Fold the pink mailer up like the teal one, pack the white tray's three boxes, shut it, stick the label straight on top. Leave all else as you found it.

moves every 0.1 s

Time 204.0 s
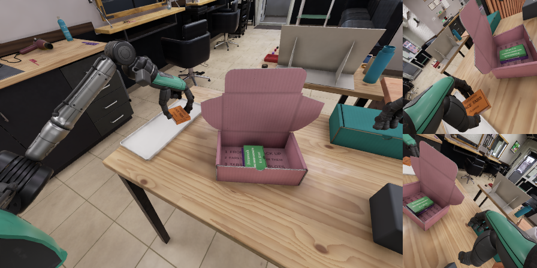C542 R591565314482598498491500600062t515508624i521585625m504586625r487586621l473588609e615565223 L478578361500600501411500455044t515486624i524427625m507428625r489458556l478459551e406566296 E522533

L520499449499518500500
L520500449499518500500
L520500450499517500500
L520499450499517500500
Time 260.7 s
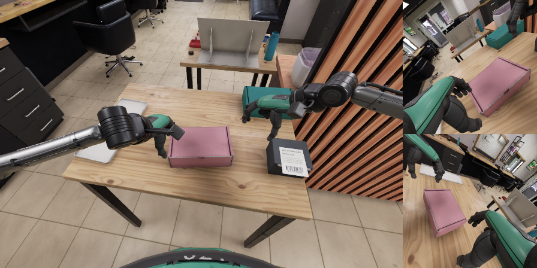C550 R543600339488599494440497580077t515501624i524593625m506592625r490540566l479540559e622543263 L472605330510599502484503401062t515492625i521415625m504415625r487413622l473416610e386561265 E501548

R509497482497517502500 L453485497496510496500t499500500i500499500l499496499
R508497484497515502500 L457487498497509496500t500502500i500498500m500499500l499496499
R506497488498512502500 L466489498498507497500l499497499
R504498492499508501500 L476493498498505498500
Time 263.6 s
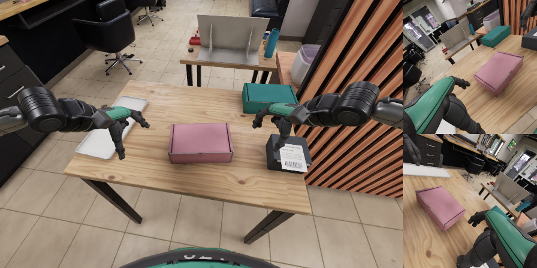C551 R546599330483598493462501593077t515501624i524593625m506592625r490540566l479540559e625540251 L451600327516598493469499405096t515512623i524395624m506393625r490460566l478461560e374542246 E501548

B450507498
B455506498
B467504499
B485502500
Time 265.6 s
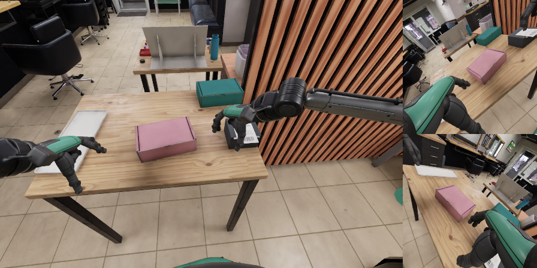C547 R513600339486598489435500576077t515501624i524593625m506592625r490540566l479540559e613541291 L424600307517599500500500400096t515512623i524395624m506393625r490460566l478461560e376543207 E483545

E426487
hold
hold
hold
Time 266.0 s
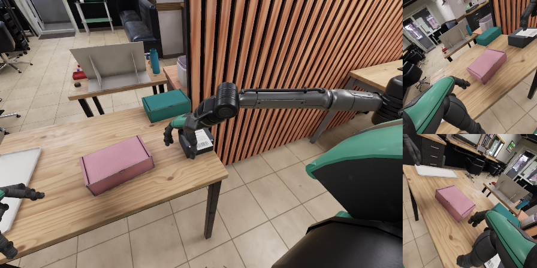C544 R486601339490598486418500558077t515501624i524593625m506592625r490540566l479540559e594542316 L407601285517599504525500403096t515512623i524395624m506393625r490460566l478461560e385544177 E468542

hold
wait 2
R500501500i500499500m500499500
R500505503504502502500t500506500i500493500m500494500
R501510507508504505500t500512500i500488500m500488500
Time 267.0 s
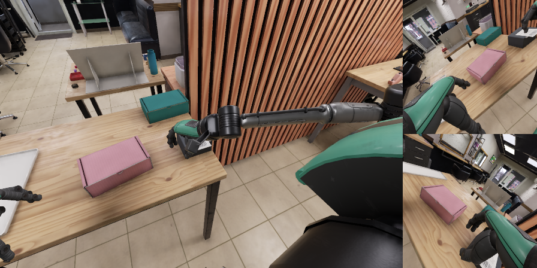C544 R485608345477597506426478564042t515517625i524574625m506574625r490540566l479540559e596545314 L407601284517599504526500403096t515512623i524395624m506393625r490460566l478461560e386544176 E468542

R505514511516508509500t500502500i500496500m500496500
R506512510516509509500t500503500
R507511508515509510500i500498500
R509510507515508510500t501512498i499494499m500494498r500501498l500500498
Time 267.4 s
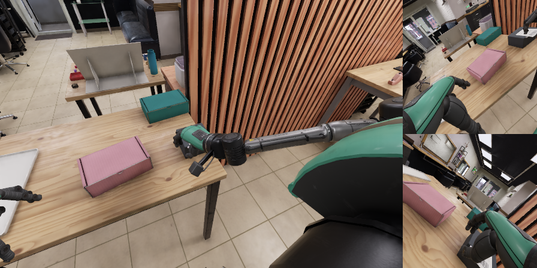C544 R488613350467590530439456565034t515522625i524570625m506570625r490540566l479540559e597549312 L407601284517599504526500403096t515512623i524395624m506393625r490460566l478461560e386544176 E468542

R511508507516508509500t500502500i500499500m500499500r499500500l500499500
R512507505516508509500i500501500
R513506503515508509500r500500501
R515506501515508509500m500501500
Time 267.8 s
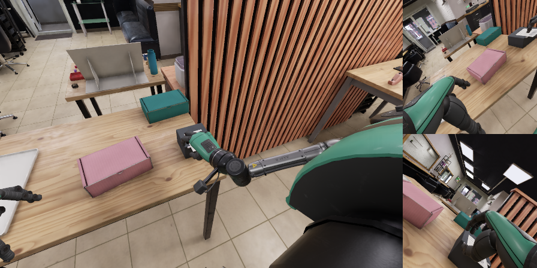C544 R492616353461576552453435560030t515525624i524569625m506569625r490540566l478539559e597554310 L407601284517599504526500403096t515512623i524395624m506393625r490460566l478461560e386544176 E468542

R517505500515508509500
R518505498515508509500e494515498
R520504496515509509500e493516498
R520504494515509509500
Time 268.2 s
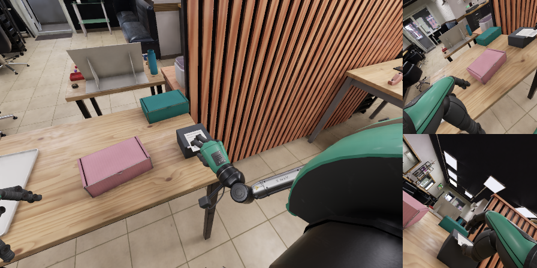C544 R500617353460557572470418548031t515524625i524570625m506570625r490540566l478539559e596561309 L407601284517599504526500403096t515512623i524395624m506393625r490460566l478461560e386544176 E468542

R521505493515508509500
R519506493513507508500
R513512495509505505500
R506517497
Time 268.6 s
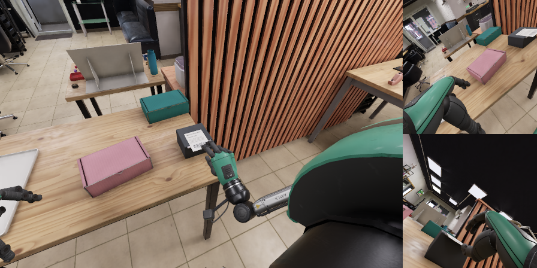C544 R508620351462538584484408535031t515524625i524570625m506570625r490540566l478539559e593568307 L407601284517599504526500403096t515512623i524395624m506393625r490460566l478461560e386544176 E468542

R502513499501501501500
hold
hold
hold
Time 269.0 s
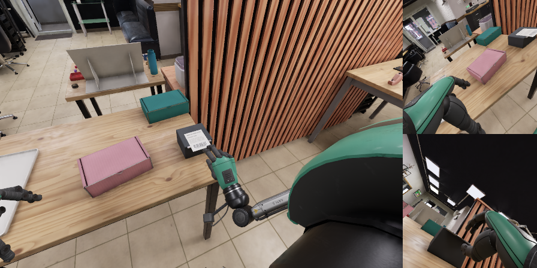C544 R508623351462537585485407534031t515524625i524570625m506570625r490540566l478539559e591571306 L407601284517599504526500403096t515512623i524395624m506393625r490460566l478461560e386544176 E468542

R497502508
R493504516t500502500i500498500m500498500
R491503520t500506499
R492501519t500503500
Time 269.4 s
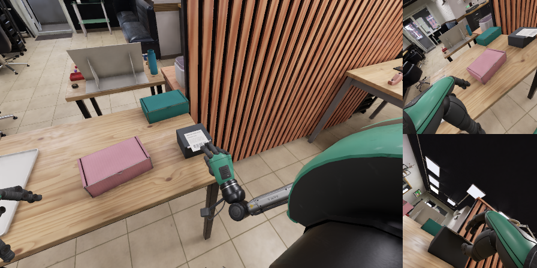C544 R506624356462537585485407534027t515526624i524568625m506568625r490540566l478539559e589572307 L407601284517599504526500403096t515512623i524395624m506393625r490460566l478461560e386544176 E468542

R494500516t500502500
R495500512t501509498i499495499m500495499r500500498l501501499
R496499508t500501500i500498500m500498500r499500500l501500500
R498499506t500503500i500496500m500496500r500500501
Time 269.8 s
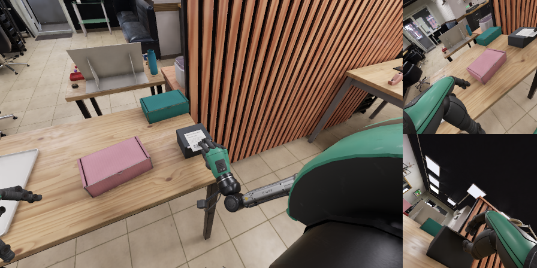C544 R504624361462537585485407534017t516533623i523565625m506565625r490540565l479539559e588573308 L407601284517599504526500403096t515512623i524395624m506393625r490460566l478461560e386544176 E468542

R499500503m500496501r500500501l500500501
Rt500502500i500496500
Rt500502500i500496500m500497500
Rt501509498i500496499m500496498r500500498l500500499
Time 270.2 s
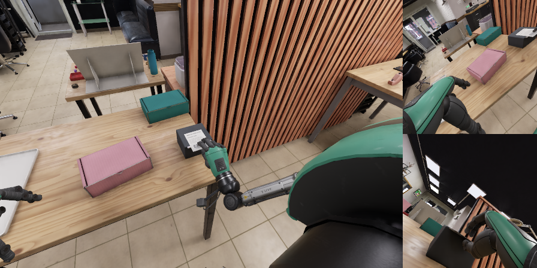C544 R503625362462537585485407534013t515533624i523561625m506561625r490540566l479539560e587573308 L407601284517599504526500403096t515512623i524395624m506393625r490460566l478461560e386544176 E468542

Rt500500501i500499500m500498500r500500499l501500500
Rt499502501i500497501m500496501r500500501
Rt499501501m500497501r500500501l500500501
Rt500505500i500495500m500495500
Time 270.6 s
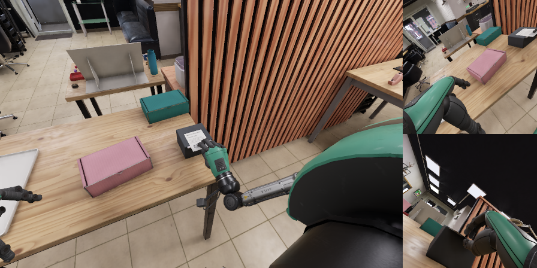C544 R503625362462537585485407534006t515537625i524558626m506556626r490540566l479539560e587573308 L407601284517599504526500403096t515512623i524395624m506393625r490460566l478461560e386544176 E468542

Rt500505500i500494500m500494500
Rt500505500i500494500
Rt501510496i499495498m500495497r500500499l500500499
Rt503523489i497491494m499490493r500500497l501500497
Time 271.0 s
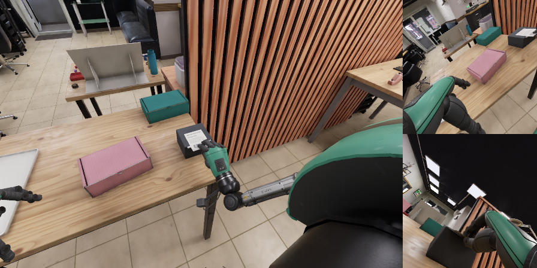C544 R503624362462537585485407534000t515539625i524553626m506553626r490540566l478539560e587573308 L407601284517599504526500403096t515512623i524395624m506393625r490460566l478461560e386544176 E468542

Rt504534481i496485491m498485489
Rt504531483m498484490r500500497l501501497
Rt504529484i497484492m498483490r500500497l501501497
Rt504528485r500500497
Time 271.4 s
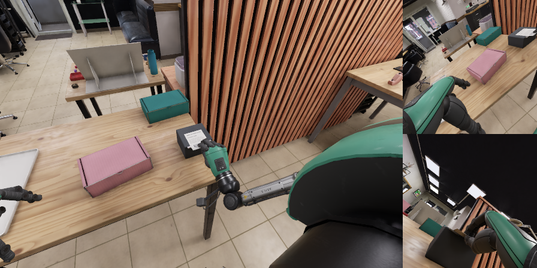C544 R503624362462537585485407534000t515543623i523553625m507554625r490540562l479540556e587573308 L407601284517599504526500403096t515512623i524395624m506393625r490460566l478461560e386544176 E468542

Ri497484493r500500497l500500498
Rr500500497l500500498
E502500
Rr500501498l500501498 E519500
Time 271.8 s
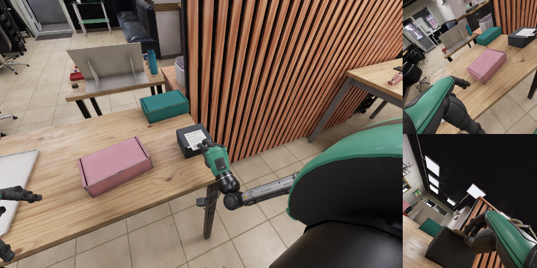C544 R504624362462537585485407534000t516543623i527552625m505553625r490540559l479540553e587573308 L407601284517599504526500403096t515512623i524395624m506393625r490460566l478461560e386544176 E468542

E549501
E581502
Rt503529484m499485491r500501499l500501499 E603503
E604503
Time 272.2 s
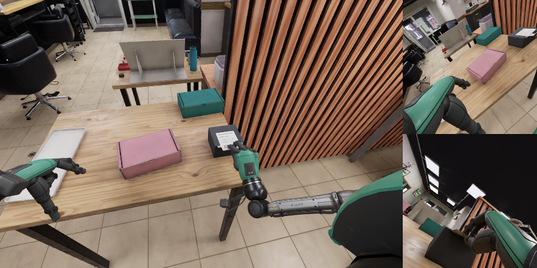C544 R538624357486537592495407536000t516543623i527552625m506553625r490541557l478541552e605573283 L425601307517599499500500400096t515512623i524395624m506393625r490460566l478461560e375544208 E483542

E583503
Rr499501499
hold
hold
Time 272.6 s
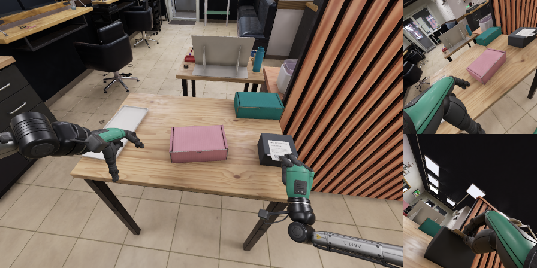C545 R572624342512537592505407536000t517543623i527552625m509553625r490542556l478542551e615572252 L449601325516599495472500404096t515512623i524395624m506393625r490460566l478461560e374544244 E499543

Ri492484492m496485492r500501499
hold
hold
hold
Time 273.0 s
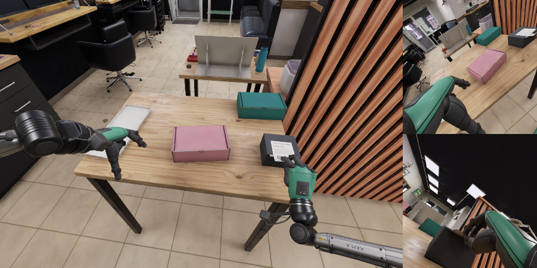C545 R573624341513537592506407536000t516542623i528552624m505552625r490543556l478542551e615572251 L450601326516599495471500404096t515512623i524395624m506393625r490460566l478461560e374544245 E500543

R499498500498499500500
R499494502496499500500
R499489504494499500500
R500485505494500500500t504531484
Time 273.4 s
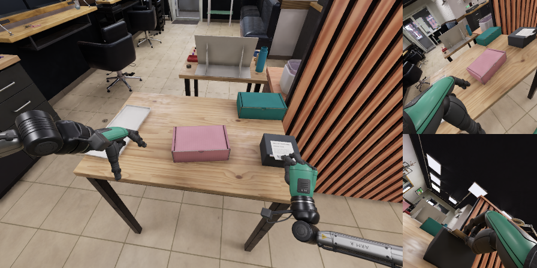C545 R573622342512541590506409541000t516542623i527551624m505552624r490543556l478542551e617570251 L449601326516599495471500404096t515512623i524395624m506393625r490460566l478461560e374544245 E500543

R500482506495500501500
R500481507496500501500i492484492
R501481508
R502480508
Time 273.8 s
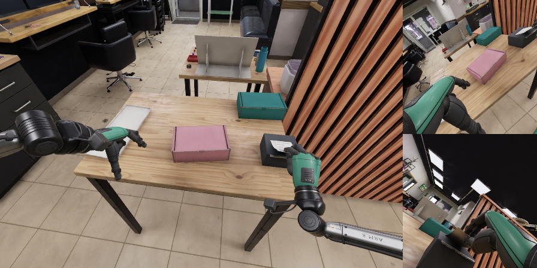C545 R573614345512547588506412546000t515543623i523553625m505552625r490543556l478542551e621564250 L450601326516599495471500404096t515512623i524395624m506393625r490460566l478461560e374544245 E500543

R502479507e506487502
R501479507
R501480507
R499480507
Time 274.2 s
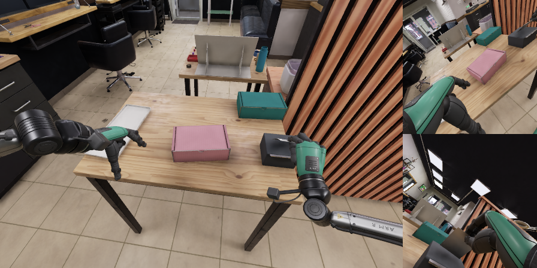C545 R573606348512547588506412546000t515543623i522553625m505552625r490543556l478542551e622559250 L450600326516599495471500404096t515512623i524395624m506393625r490460566l478461560e374544245 E500543

R490483508500499500500
R477488508500498500500
R462493510500497500500t505528485m500485491
R453497513500497500500
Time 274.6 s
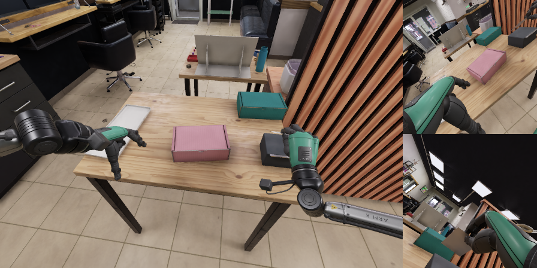C545 R564600351510547588505412547000t515543623i522553625m505552625r490543556l478542551e620562253 L449600326516599495471500404096t515512623i524395624m506393625r490460566l478461560e374544245 E500543

R449499515500496500500
R448500514500496500500t504529485m498487492e475523525
R448500514500496500500e473521526
R448500514500496500500e470520525
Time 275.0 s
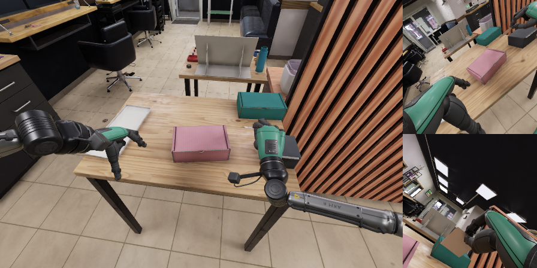C545 R543600357505547588503412547000t516543623i522553625m509552625r490543556l478542551e610572263 L450600326516599495471500404096t515512623i524395624m506393625r490460566l478461560e374544245 E500543

R448500514500496500500m496488493e468520523
R448499514500496500500e467518523
R448500514500496500500e465516522
R448500514500496500500t504528485m500485491e464513521
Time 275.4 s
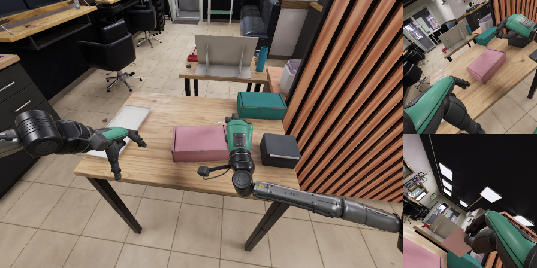C545 R521600363500547588500412547000t515543623i522553625m504552625r490543556l478542551e596580273 L450600326516599495471499404096t515512623i524395624m506393625r490460566l478461560e374544245 E500543

R450499513500496500500e464509519
R455500512500496500500
R465502509500497500500
R477503506500498500500
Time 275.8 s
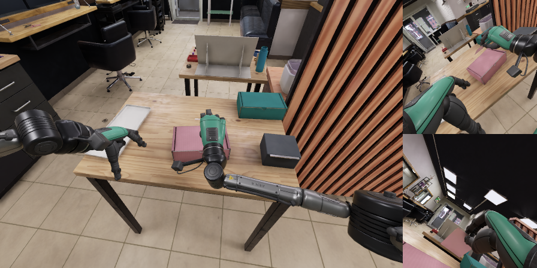C545 R502601368496546588497411546000t515543623i522553625m506552625r490543556l478542551e581584280 L450600326516599495471500404096t515512623i524395624m506393625r490460566l478461560e374544245 E500543

R489503502
R497501500
hold
hold
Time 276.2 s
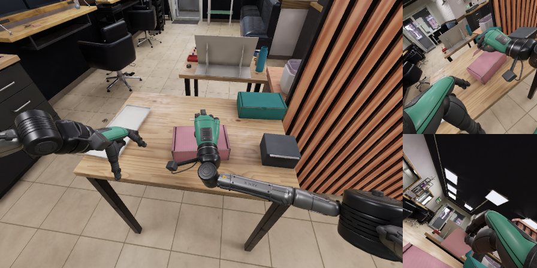C545 R499602369495547588497411546000t515543623i522553625m506552625r490543556l478542551e578584280 L450600326516599495471500404096t515512623i524395624m506393625r490460566l478461560e374544245 E500543

hold
R501509499500498499500 L509502509501503500500t500498501i500503501m500503500
R502518498500496497500 L519504520502507501500t500492501i500508501m500509500
R503521498500496497500 L529506530504511501500t500489501i500511501m500512500
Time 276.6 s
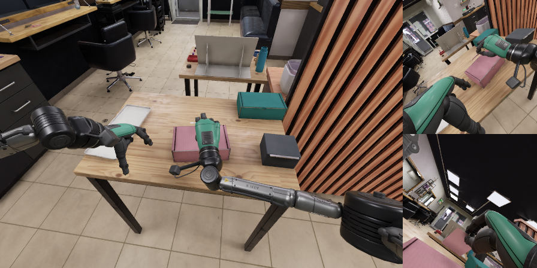C545 R499606368493547588493412546000t515543623i522553625m506552625r490543556l478542551e579585280 L455602331515599495465501406091t515507624i523401626m506400625r490460566l478461560e376548250 E500543

R502518499500497498500 L534506536505513501500t500487501i500511500m500512500
R501514496t503528485m499486492 L537507539505514501500t500488500i500510500m500512500
R500511494 L538507539505514501500t500489500i500510500m500512500
R500509493e500500499 L539507539506514501500t500488500i500510500m500512500
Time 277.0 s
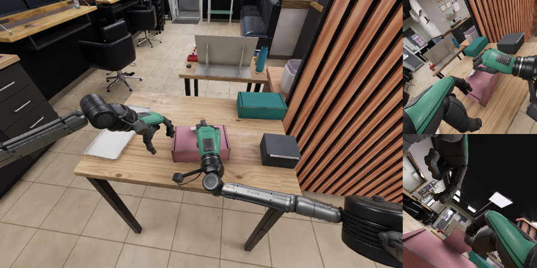C545 R499612366492547588491412546000t515543623i522553625m507552625r490543556l478542551e579586278 L470605347513599499446506416061t515492624i523415626m506416625r490460566l478461560e388561267 E500543

R500508493 L538507540506514501500t500488500i500510500m500512500
R501508494 L538507540506514501500t500490500i500511500m500512500
R501511494 L538507540506514501500t500491500i500512500m500512500
R500510495 L538507540506514501500t500491500i500513500m500512500
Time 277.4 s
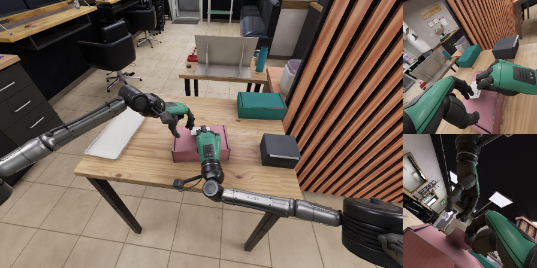C545 R500616364492547588491412546000t515543623i522553625m507552625r490543556l478542551e579587277 L486608364512599503429510430034t515479625i523430626m506431625r490460566l478461560e404566282 E500543

R500510496 L537508540505514501500t500490500i500513500m500511500
R500510496 L536509538505513501500t500489500i500507500m500505500
R500510496 L532511533505511501500t500497499i500504499m500502499
R500506498 L520516521504507500500t501487496i499509497m500508497r500499498l501499498
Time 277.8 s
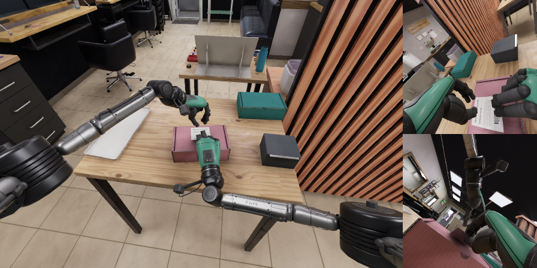C545 R500620362492547588491412546000t515543623i522553625m507552625r490543556l478542551e578588276 L500612379511599506418513445014t515469624i523440625m506439625r490460566l478461560e425566294 E500543

L508521509t500497500i500501500m500502500r500499500l501500500
L500521502t501492498i500503499m500503499r500500499l500500499
L498517501501500500500t502485494i499507497m499506497r500500497l500500497
L499514500t500502500i500499500m500499500r500500501l500500501
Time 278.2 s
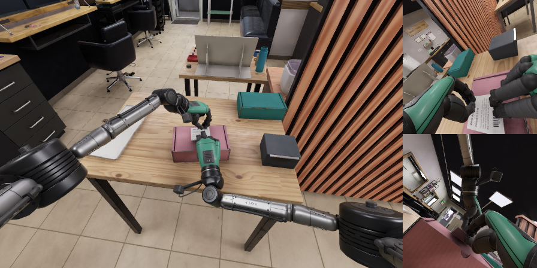C545 R500620362492547588491412546000t515543623i522553625m507552625r490543556l478542551e578588276 L501620381512599507417514446000t516456620i523446623m506446622r490460563l479461557e431568294 E500543

L500512500t499508503i501495502m500496502r500500502l500500501
L500509500l500500502
L499508500t499506502
R500500501t502528485i497483491 L499509500t499506502
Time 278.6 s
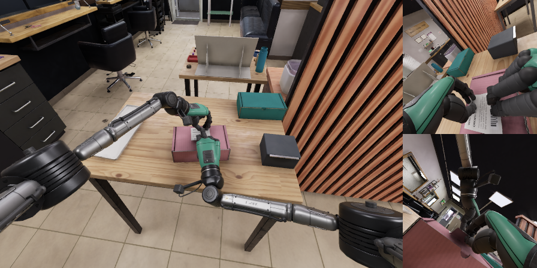C545 R500620363492546588491412546000t515543623i522553625m507552625r490543556l478542551e578588277 L501622381512599508417515446005t516461623i524441625m506441625r490460566l478461560e433569294 E500543

Lt498507503
Lt498508503
Lt497509503
Rt500522490i495488494m498489494 Lt497509502
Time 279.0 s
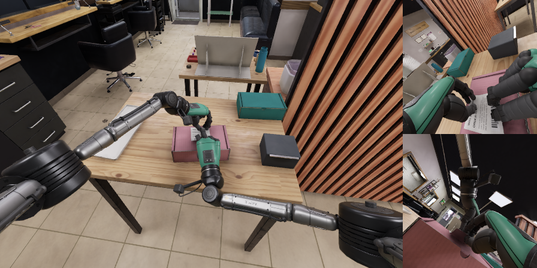C545 R500620363493546588492411546000t516543623i526552625m507552625r490543556l478542551e577588277 L501621382512599508417515446006t516462624i524441625m506441625r490460566l478461560e433569295 E500543

Rt500508497i498496498m499496498 Lt497510502
R500499501t500499500i500501500m501500500 Lt497511502
R500498502t500499500i500501500m501501500
R500497503t500498500i500502500m501502500 Lt497512502
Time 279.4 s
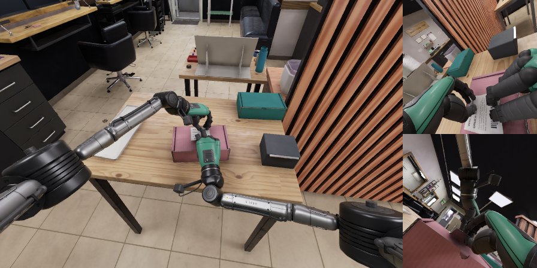C545 R500620363492546588492412546000t516541624i526554625m507553625r490543556l478542551e578588277 L501621382512599508417515446007t516463624i524441625m506441625r490460566l478461560e433569295 E500543

R500497503t500498500i500502500m500503500
R500498503t500494500i500506500m500507500r500499501l500499501 Lt497512503
R500499502t499490500i499507500m500508500r500499502 Lt497513503
R500500500t499489500r500498506l501498505
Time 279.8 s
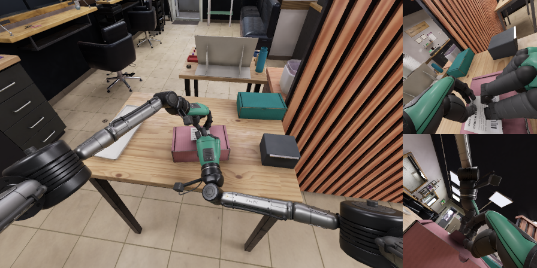C545 R500619364492546588491412546013t516533624i525561625m507561625r490542557l478541552e578588277 L501621382512599508417515446008t515463624i524441625m506441625r490460566l478461560e433569295 E500543

R500500498t499491500i498503500r500499504l501499504 L497510499t497514502
R500501496t498494500
R500500493r500498503l501499503 Lt496514502
R501500492t498499501i500500501r500498503 Lt496514502
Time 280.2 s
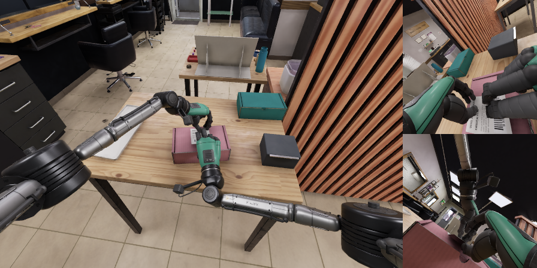C545 R500619362492546588492411546022t515525624i524563625m507563625r490540562l479539557e579588276 L501621381512599508417515446012t518467624i524441625m506441625r490460566l478461560e433569295 E500543

R501501491t499501501r500499503 Lt494512502
R500501490t499503500l500500502
R500501488t499503500r500501502 Lt492509502
R500501484t499503499 Lt490507501
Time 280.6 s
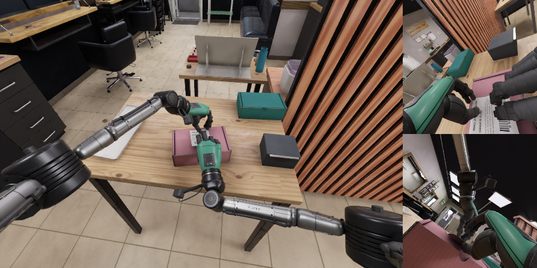C545 R500619358493546588492411546020t515527625i524562626m507563625r490540565l479539559e580589275 L502621381512599507417514446016t520472626i524441625m506441625r490460566l478461560e433569295 E500543

R500500480t499503499e508501495 Lt489505501
R500499478t499503499e509500495 Lt488503500
R500499484t500503499 Lt488501500
hold
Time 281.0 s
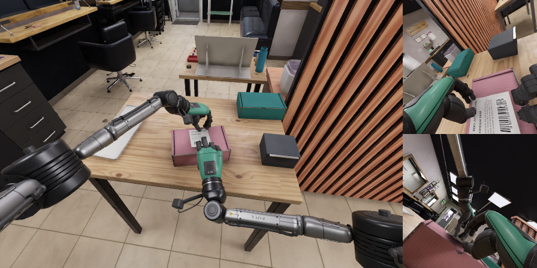C545 R500618351492546588491411546017t514531624i524562626m507563625r490540566l479539559e583589273 L501621382512599508417514446012t510467625i524441625m506441625r490460566l478461560e433568295 E500543

R500502502 Lt496504500
Lt499505501
Lt501506501
Lt502506501
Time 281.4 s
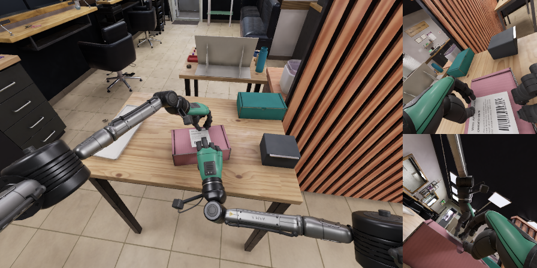C545 R501618351492546588491412546016t515531624i524562626m507563625r490540566l479539559e583589273 L501621382512599508417514446010t509466624i524441625m506441625r490460566l478461560e433569295 E500543

R500501502 Lt503506501
R500501503 Lt503506502
R500501503 Lt504506502
Lt505506502
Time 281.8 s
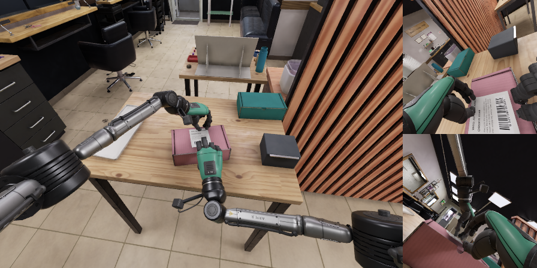C545 R501619351492546588491412546016t515531624i524562626m507563625r490540566l479539559e583589273 L501621382512599509417515446010t511466624i524441625m506441625r490460566l478461560e433569295 E500543

Lt505506502
Lt506506502
R504494498t500494500i500506499m499506500 L500509498t506509502i500498500m500497501
R511483493498499499500t500492500i500507499m499507500 L500507498t507509502
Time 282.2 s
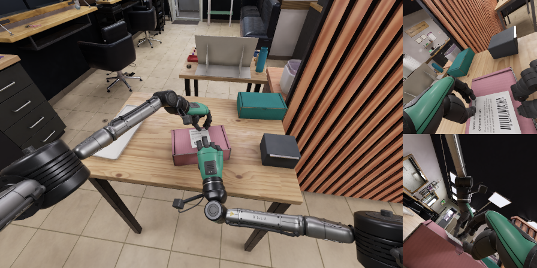C545 R502617350492547588491412546023t515528624i524565625m506566625r490540566l479539559e584589273 L501621382512599509417514446012t513466624i524440625m506439625r490460566l478461560e433568294 E500543

R524476494495498499500i500506500 L498502496499497500500t507507502i500501500m500501500e491499498
R538476501492497499500m500503500 L495497491499492500500i500501500m500502500
R546477507491497499500 L494494489499488500500t503507501i500499500m500499500
R548478509490496499500e546462489 L497495491499487500500t499502500m500498500
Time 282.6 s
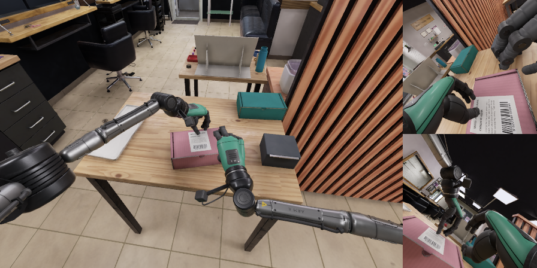C545 R517607350490557582488418556032t514523624i524570625m506570625r490540566l479539559e600580269 L499620378510599508424513436019t519473626i524439625m506439626r490460566l478461560e426568292 E500543

R547479509490496499500e543459488 L499497493499486500500t497497499
R546480509491496499500 L499499492498484501500t496495499
R539483508492497499500 L500500492498482501500
R530486506493498499500 L499499492498481501500t499498499
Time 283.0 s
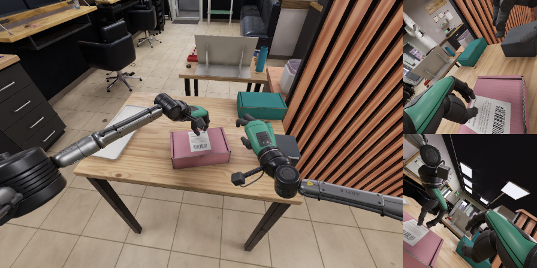C545 R534600353486567573483426565032t514523624i524570625m506570625r490540566l479539559e616563263 L498619375507599509442511419016t515469625i524439625m506438625r490460566l478461560e422569291 E500543

R519492504 L499499492497481501500
R508496502498499500500 L499499492497481501500
L500500492497482502500e504502500
R500500500500500500500 L500500493498482502500
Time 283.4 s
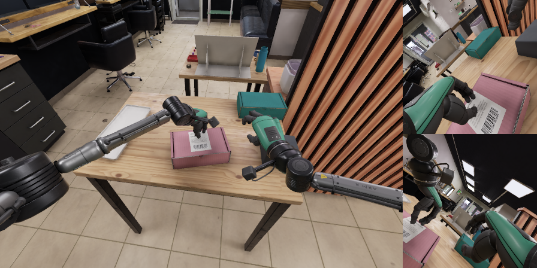C545 R538599354486569571482428567032t514523624i524570625m506570625r490540566l479539559e619559261 L498619372503600506465507406015t515468624i524439625m506438625r490460566l478461560e423571290 E500543

L500503494498485501500
L500511495499491501500
L500513498499496501500
L500510499
